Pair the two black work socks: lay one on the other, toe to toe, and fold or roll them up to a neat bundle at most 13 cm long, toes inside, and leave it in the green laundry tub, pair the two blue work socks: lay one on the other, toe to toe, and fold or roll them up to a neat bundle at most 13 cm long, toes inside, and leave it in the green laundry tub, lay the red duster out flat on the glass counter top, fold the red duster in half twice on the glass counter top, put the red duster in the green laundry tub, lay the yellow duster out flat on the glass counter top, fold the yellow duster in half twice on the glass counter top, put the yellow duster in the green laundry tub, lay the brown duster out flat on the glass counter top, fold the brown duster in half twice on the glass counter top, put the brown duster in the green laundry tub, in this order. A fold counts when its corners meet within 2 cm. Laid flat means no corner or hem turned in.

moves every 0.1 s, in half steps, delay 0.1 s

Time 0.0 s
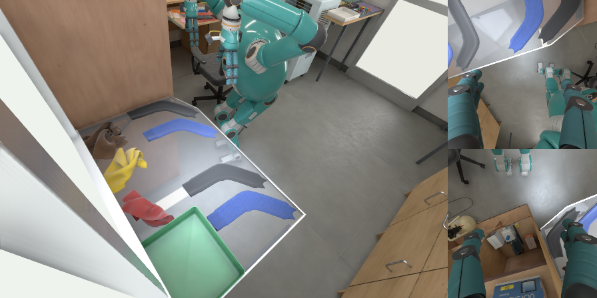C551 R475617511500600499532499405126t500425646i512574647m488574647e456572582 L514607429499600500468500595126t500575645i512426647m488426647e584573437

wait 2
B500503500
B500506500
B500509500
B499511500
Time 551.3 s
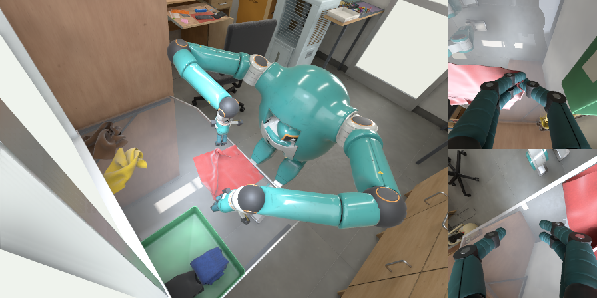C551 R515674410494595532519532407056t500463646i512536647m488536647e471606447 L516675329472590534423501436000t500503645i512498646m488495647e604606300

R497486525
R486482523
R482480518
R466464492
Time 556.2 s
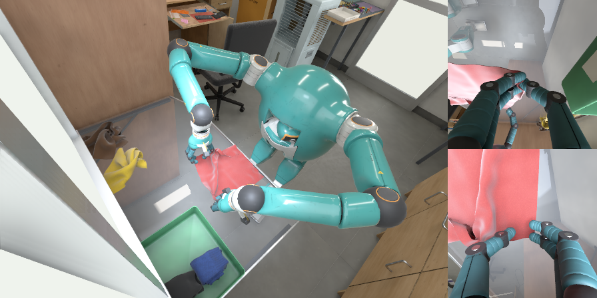C551 R496676378500600500408500461022t500480646i512519647m488519647e471605446 L516675329472590534423501436000t500503645i512498646m488495647e604606300

R500510500
hold
Rm500501500
hold
R500506503
Rt500504500i500497500m500497500
Rt500505500i500496500m500496500
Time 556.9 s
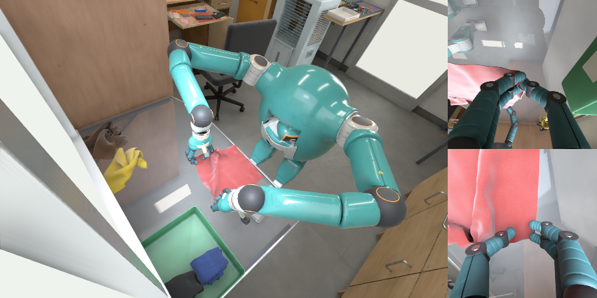C551 R496677377500600500408500461021t500480645i512519646m488519646e471606446 L516675329472590534423501436000t500503645i512498646m488495647e604606300

Rt500505500i500496500
Rt500504500i500496500m500496500
Rt500504500i500496500m500496500
Rt500504501i500496501
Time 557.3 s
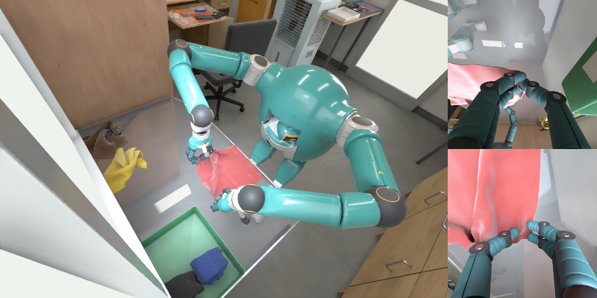C551 R496677378500600500408500461011t500486645i512514646m488514646e471606446 L516675329472590534423501436000t500503645i512498646m488495647e604606300

Rt500504501i500496501m500496501
Rt500504501i500496501
Rt500505500i500495500m500496500
Rt500506500i500495500m500495500
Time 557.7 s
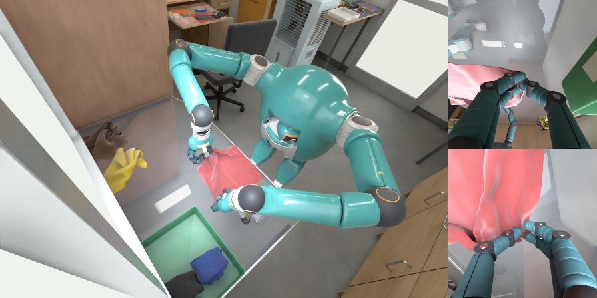C551 R496677378500600500408500461002t500491646i512509647m488510647e471606446 L516675329472590534423501436000t500503645i512498646m488495647e604606300

Rt500506500i500494500m500494500
Rt500501500i500494500m500495500
Rt500500499i500499499m500494500
Rt500507497i500494497m500496498
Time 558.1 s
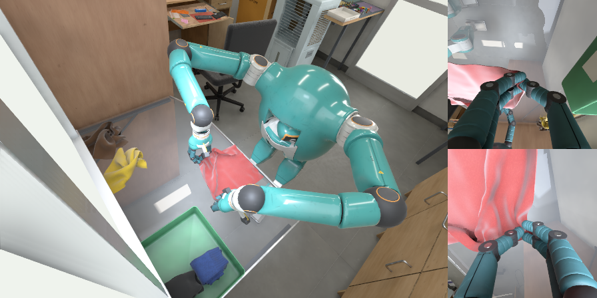C551 R496677378500600499408500461000t500494647i512507648m488506647e471606446 L516675329472590534423501436000t500503645i512498646m488495647e604606300

Rt500517492i500488494m500490494
Rt500524487i500482491m500485491
Rt500524486i500480490m500485492
Rt500523486
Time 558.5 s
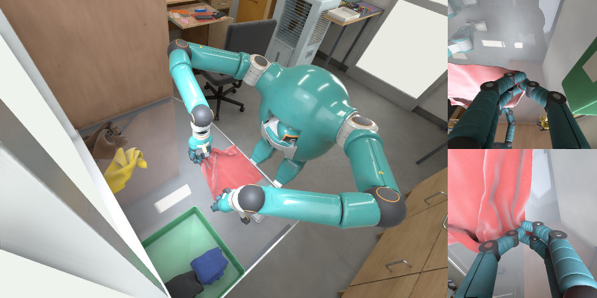C551 R496677378500600500408500461000t500497645i512506647m488500645e471606446 L516675329472590534423501436000t500503645i512498646m488495647e604606300

hold
hold
hold
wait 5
R496494499
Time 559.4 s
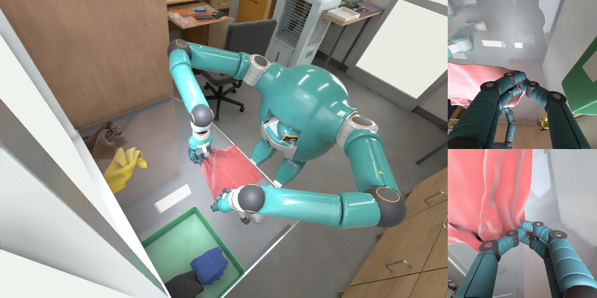C551 R496677378500600500408500461000t500497645i512506647m488500645e471606446 L516675329472590534423501436000t500503645i512498646m488495647e604606300

R493482496
R493472493
R493472493
R496482496
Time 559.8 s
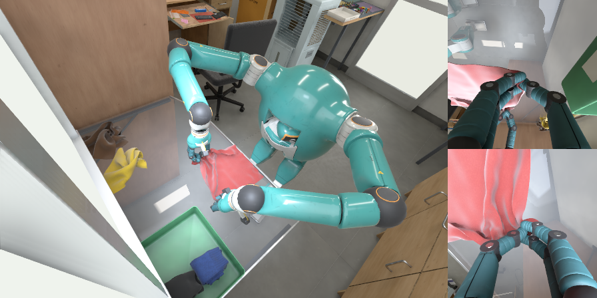C551 R495673377500600500408500461000t500500644i512505647m488499644e471605446 L516675329472590534423501436000t500503645i512498646m488495647e604606300

hold
hold
hold
R493480496500492497500 L504476504500500497500
R484458490501486493500e504482501 L509450508501502493500e500466508
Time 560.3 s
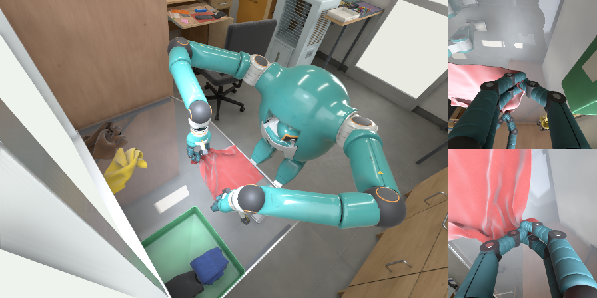C551 R494672376500600500408500461000t500500644i512505647m488499644e471604446 L516675329472590534423501436000t500503645i512498646m488495647e604606300

R483448492501484490500 L511436511501502490500e494462511
R489448497501486490500 L514438514501502487500
R497446503501488493500 L518440518501502490500
R504442510501492493500 L521438521500502492500
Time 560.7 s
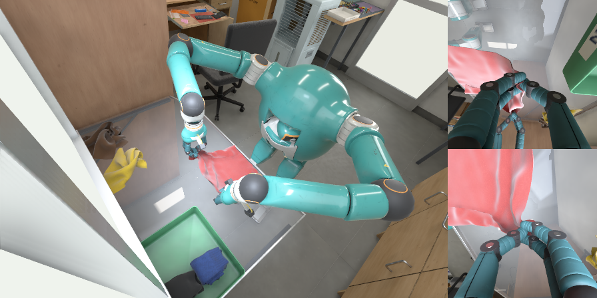C551 R492660375507600501413507451000t500500644i512505647m488499644e472599447 L519661332480591535423507437000t500503645i512498646m488495647e605597302

R513438516501494493500 L526436525500502492500
R517438520500492494500 L528436528501502493500
R518438521500492494500 L528436528501502493500
R520438523501494493500 L528436528500502492500
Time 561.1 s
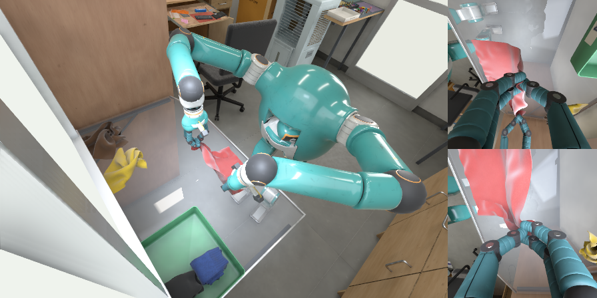C551 R494649378511599502416510446000t500500644i512505646m488499644e473596449 L524649336484592536422511438000t500503645i512498646m488495647e607592304

R521440524500494492500 L528440531500502492500
R523442525500494492500e509476517 L531442531501502493500e513466513
R528446528501494493500e509476517 L534444534501502493500
R534446531501494493500e509478517 L537448534500502492500
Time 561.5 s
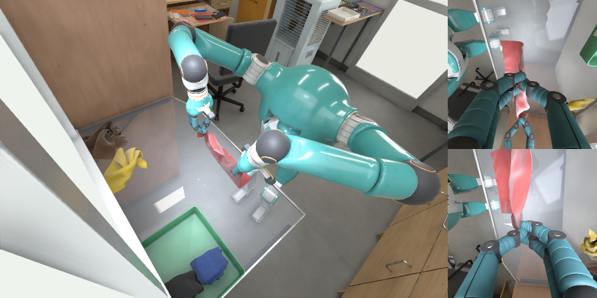C551 R499635383516599502420515442000t500500644i512504646m488499644e474592453 L530636343490593536422515439000t500503645i512498646m488495647e610585306

R535450532501496493500 L538452535501502490500
R537452537501496493500 L541452538501502490500
R540452537500496492500 L543452539501502490500
R540452537500496492500 L541454538501502490500
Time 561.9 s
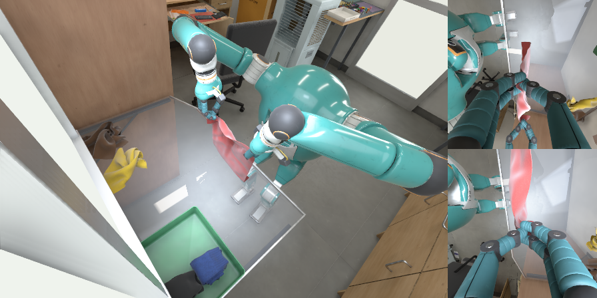C551 R506624391521598503423519439000t500500644i512504646m488499644e476587457 L539625351496593537423520440000t500503645i512498646m488495647e613579308

R540452537501496493500 L541454538500502492500
R537454534501496493500 L538456535500502492500
R521472521 L526472523
R507490507
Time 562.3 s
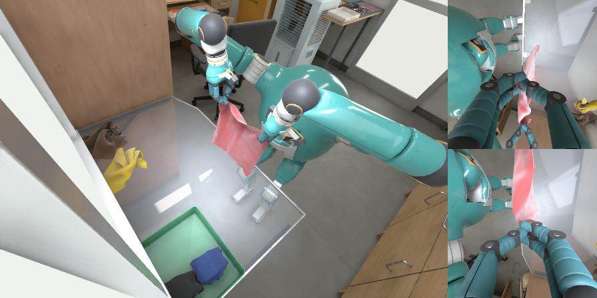C551 R515614398526596504426523437000t500500644i512504646m488499644e477584461 L548615359502593537424525441000t500503645i512498646m488495647e615574311

R500500500501498499500 L499500499501500499500
hold
hold
hold
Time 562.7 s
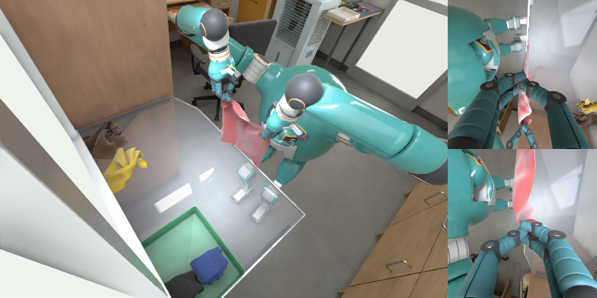C551 R516613399527596505427524436000t500500644i512504646m488499644e477584462 L549614360503593538424527441000t500503645i512498646m488495647e615574311

hold
hold
hold
hold
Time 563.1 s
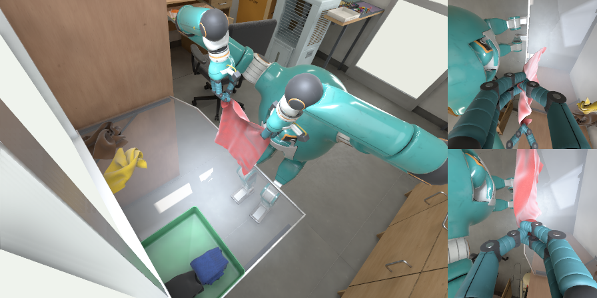C551 R516613399527596505427524436000t500500644i512504646m488499644e477584462 L549614360503593538424527441000t500503645i512498646m488495647e615574311

hold
hold
hold
hold
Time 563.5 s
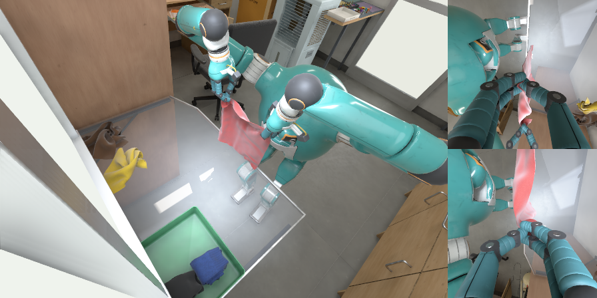C551 R516613399527596505427524436000t500500644i512504646m488499644e477584462 L549614360503593538424527441000t500503645i512498646m488495647e615574311

hold
hold
hold
hold
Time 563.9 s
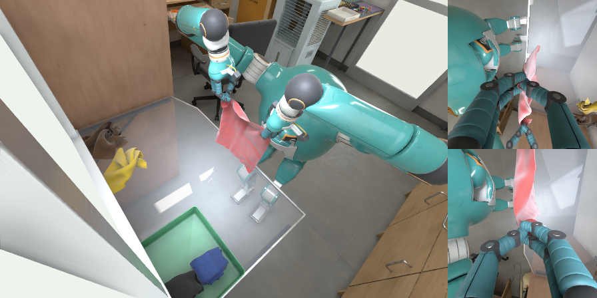C551 R516613399527596505427524436000t500500644i512504646m488499644e477584462 L549614360503593538424527441000t500503645i512498646m488495647e615574311

hold
hold
hold
hold
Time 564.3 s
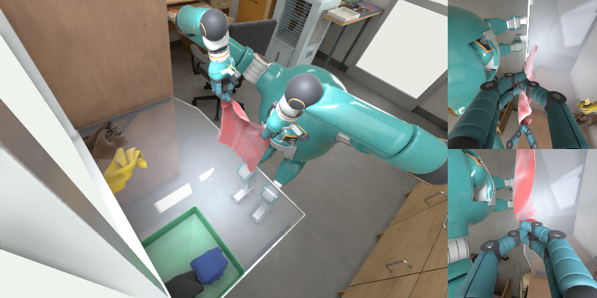C551 R516613399527596505427524436000t500500644i512504646m488499644e477584462 L549614360503593538424527441000t500503645i512498646m488495647e615574311

hold
hold
hold
hold
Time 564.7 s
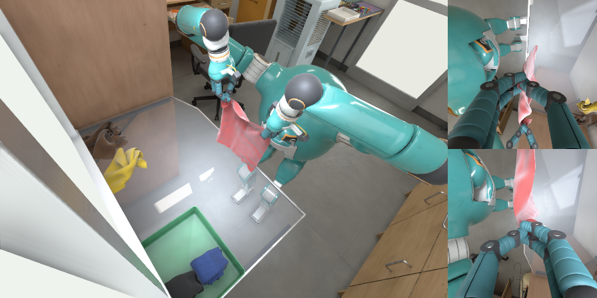C551 R516613399527596505427524436000t500500644i512504646m488499644e477584462 L549614360503593538424527441000t500503645i512498646m488495647e615574311

hold
R518504518501500499500 L517502520501500496500e508492503
R535506538503500497500 L535504538504502493500e514490503
R543506548 L544506547504502493500
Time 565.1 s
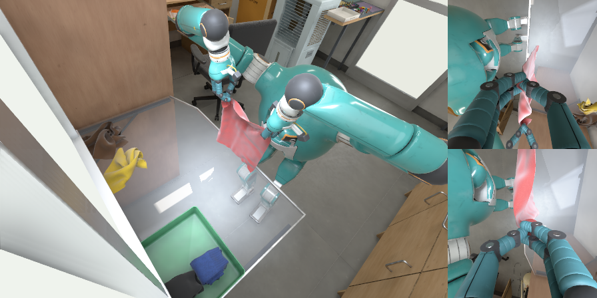C551 R518614402527596506427525437000t500500644i512504646m488499644e477584464 L551614363505592538424528441000t500503645i512498646m488495647e617573312

R543506545503500497500 L543508545504502493500
R538512541 L538512541506500491500
R530520535503500497500 L531518534506500491500
R521530530503500497500 L521530527
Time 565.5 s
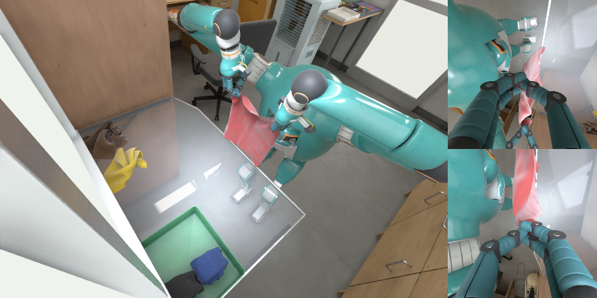C551 R526615410529596507427526437000t500500644i512504646m488499644e478584469 L559616371510591541425534443000t500503645i512498646m488495647e618572311

R514542520501500496500e499512524 L514542520501502496500
R507552513501500496500e497514523 L507552513
R501556510e496518518 L501558510500500497500
R499558507500500497500e494520517 L500558508
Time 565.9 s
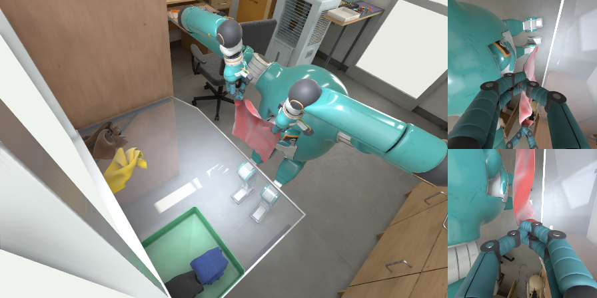C551 R530624415531595508428529437000t500500644i512504646m488499644e477587474 L562624376513590542426537444000t500503645i512498646m488495647e617574310

R499560507e494522514 L500560506499502499500
R494556506500500497500e496520513 L496556504499502499500
R490554501e496518510 L492552500500500497500
R482546493 L483544492
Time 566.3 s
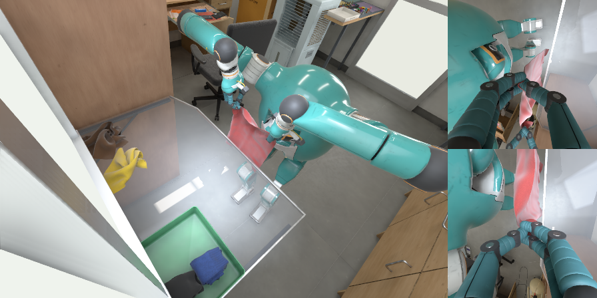C551 R529636417532594509428530438000t500500644i512504646m488499644e476591477 L562637378514590541426538444000t500503645i512498646m488495647e614578309

R474538486 L474538486
R467532479500500500500 L466532480
R465530476 L463530475e477514500
R463530475 L463530475e477514500
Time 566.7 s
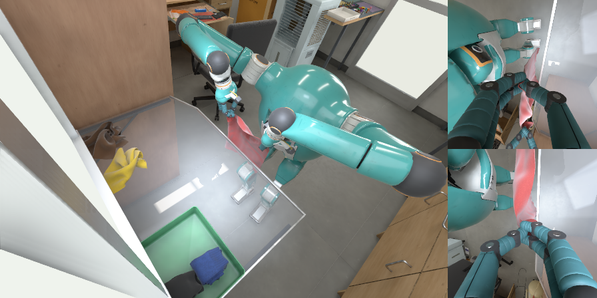C551 R524645414533594509428531438000t500500644i512504646m488499644e475594477 L557646375515590541426538444000t500503645i512498646m488495647e609582308

R462528473 L462528476e476518499
R462528473 L462528476e475518500
R462528476 L462528473
R462528476 L462528473
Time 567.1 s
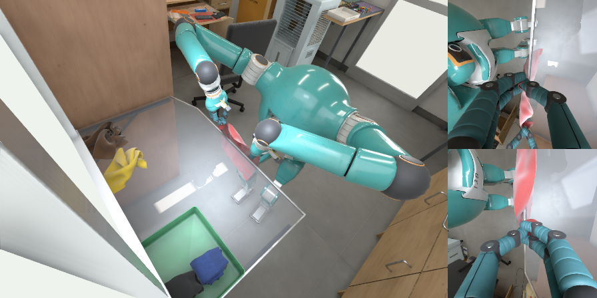C551 R516651408533594509428531438000t500500644i512504646m488499644e473597473 L549652369515590542426538444000t500503645i512498646m488495647e603586308

R462528476 L462528476
R462524476499500501500 L462524476
R460522475499500504500 L460522475500500503500
R460522475500500506500 L457522475
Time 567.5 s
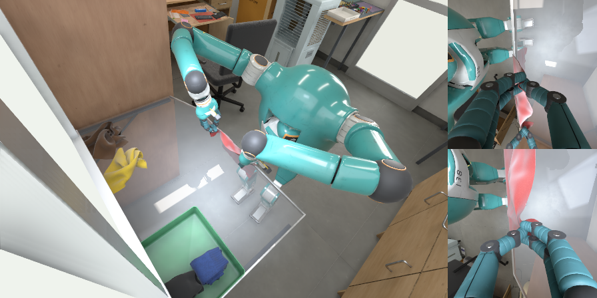C551 R506658402533594509428531438000t500500644i512504646m488499644e471601469 L539658363515590541426538444000t500503645i512498646m488495647e597591308

R459522473497500506500 L457522475
R459522473497500506500 L457522475500498503500
R459522476499500504500 L457522475
R460520475499500504500e497506480 L459520476500500503500
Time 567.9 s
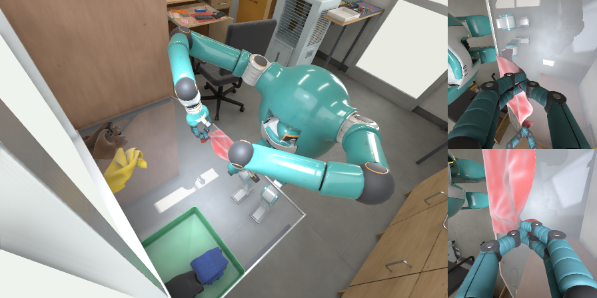C551 R498662397529595508427528437000t500500644i512504646m488499644e471603466 L532663358514590542426537444000t500503645i512498646m488495647e593595309

R460520475497500506500e499502479 L459520476501500501500
R460520475499500507500 L457520475500500503500
R459518476499500507500 L459520476500498503500
R460516477499500507500 L460516477501498504500
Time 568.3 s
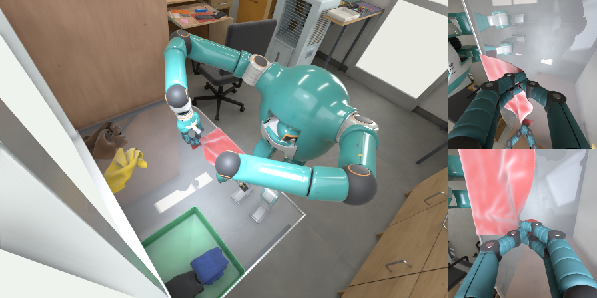C551 R490666392526596507426525437000t500500644i512504646m488499644e470604461 L523667352512590542426537444000t500503645i512498646m488495647e587600310

R463514480497500508500 L462514479501498507500
R466514483497500511500 L460514480500498508500
R466512483497500511500 L460512480501498507500
R465510485497500511500 L462510482501498507500
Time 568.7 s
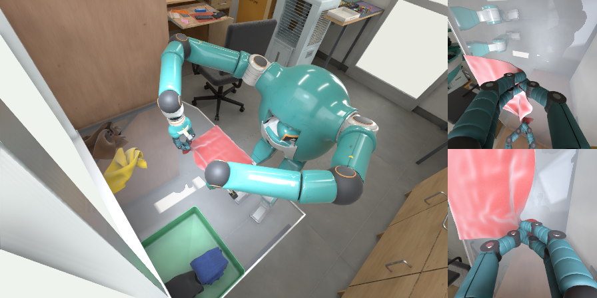C551 R481670387519598506425518437000t500500644i512504646m488499644e469606457 L513671347508590543425534443000t500503645i512498646m488495647e581606313

R465510485497500511500 L463510480501498507500e480508514
R466508483496500510500 L465508482500500506500e480508517
R469508483496500510500 L466508483500500506500
R470508485497500511500 L469508486500498506500
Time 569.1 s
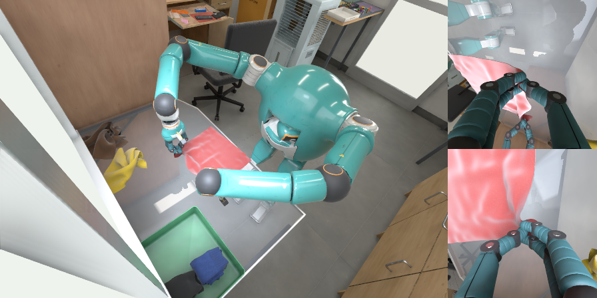C551 R473672383512599503423511437000t500500644i512504646m488499644e469607455 L505673343503590544424531443000t500503645i512498646m488495647e576609316

R474508486499498510500 L473508487500498506500
R484510490499498507500 L482508490
R491512494497500506500 L489510494
R496512499e500498500 L494508497499500501500
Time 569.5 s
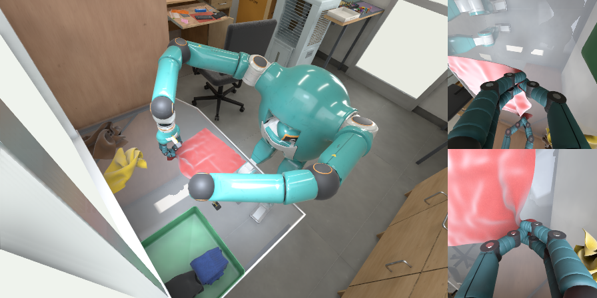C551 R468674381506600502424506436000t500500644i512504646m488499644e469608453 L500674341501590544423529443000t500503645i512498646m488495647e574611318

R497512500499500504500e500498500 L499508499
Re500498500
R501504501
hold
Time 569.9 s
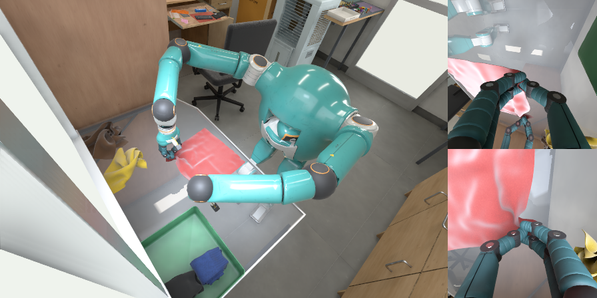C551 R468676381503600501423503436000t500500644i512504646m488499644e469608453 L500676340500590544423528443000t500503645i512498646m488495647e573612319

hold
R500502500t500519488m500489494 Lt500479487
Rt500509493i500491494m500497497 L499500499t500488492i500508495m500511493
R500502500t500490500i500507499m500513501 Lt500506498i500492499m500495498
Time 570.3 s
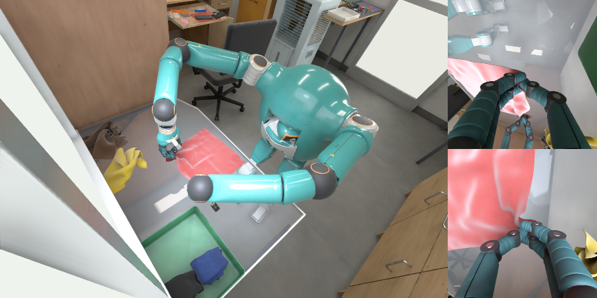C551 R468676381503600501423503436000t500500644i512504646m488499644e469608453 L500676340500590544423528442000t500503645i512498646m488495647e573612319

Rt500477501i500518500m500523502 L497498500t500519500i500483500m500483499
R500498500t500477502i500521501 L493496499t500522502i500479501m500482500
R500494500t500481502i500516501m500515502 L489494497i500484501m500486501
R499492499t500492501i500507501 L487494496t500506501i500492501
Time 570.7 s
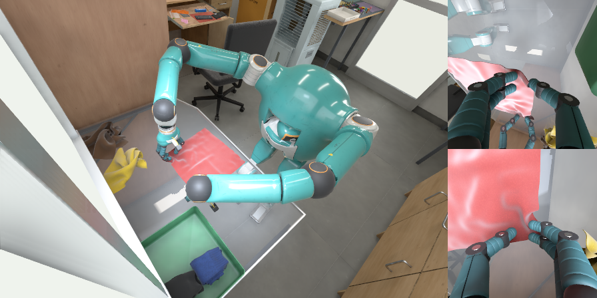C551 R468676381503600501423503436024t500479645i512521646m488520646e469608453 L499675340500590544423528443024t500522645i512481646m488480646e573612319

R499490501t500498500i500501500 L489492497t500501500i500498500m500498500
R503478506500498500500 L497480500492496503500
R507464510500496500500 L507466501484494504500
R510456513500496500500 L514458503480494506500
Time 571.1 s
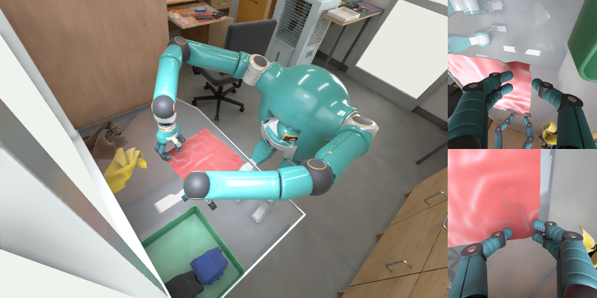C551 R468672381503600501424503435032t500475645i512524646m488523647e469607454 L497672339498592540424525440031t500525645i512477646m488477647e572611321

R510458516500496500500 L517462508480494506500
R516472521499494501500 L526474525480494503500
R523486528500494503500 L537486542480496497500
R527492532500494503500 L544490552479496496500
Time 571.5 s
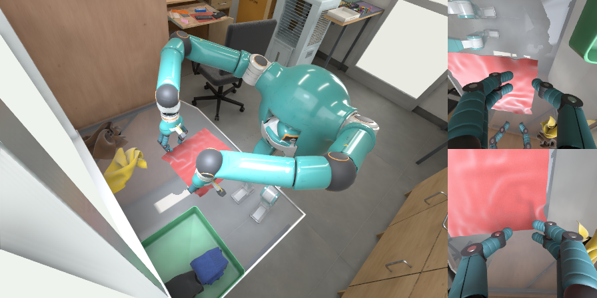C551 R471665385502600500426502432032t500475645i512524646m488524647e470604458 L502665343494596526426513434031t500524645i512477646m488477647e578599318

R528492534500494503500 L544490552477496497500
R528492534500494503500 L544492552477496497500
R526494531499494501500 L540494548480496497500
R516496518e506488520 L527496530489496497500
